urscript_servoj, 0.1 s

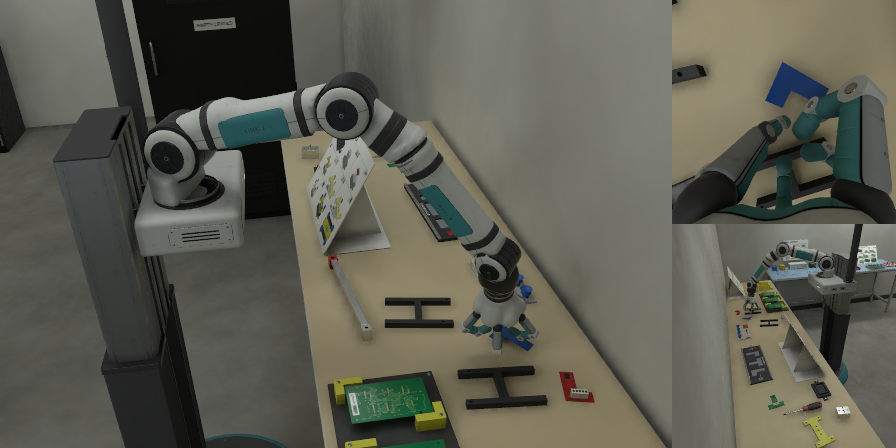R joints 20 68 74 28 37 34, 690 -158 49, 17 24 -96, 25 -95 -19, 20, tips 0 0 146, 25 -8 108, 15 22 109, -16 22 108, -25 -8 108. Torso joints 871. Base. Camera 253 -1221 977, 8 86 -50, 99 -12 -5
servoj([0.3553, 1.1880, 1.2842, 0.4903, 0.6414, 0.5927])
rq_move(222)
set_thumb([0.000, 0.000, 0.146])
set_index([0.025, -0.008, 0.108])
set_middle([0.015, 0.022, 0.109])
set_ring([-0.016, 0.022, 0.108])
set_little([-0.025, -0.008, 0.108])
set_torso([0.871])
set_base([0.000, 0.000, 0.0000])

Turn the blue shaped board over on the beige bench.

servoj([0.3669, 1.1594, 1.3627, 0.6239, 0.5804, 0.1440])
set_thumb([0.000, 0.000, 0.147])
set_index([0.026, -0.008, 0.109])
set_middle([0.016, 0.022, 0.109])
set_little([-0.025, -0.009, 0.108])
set_base([0.000, 0.000, 0.0001])
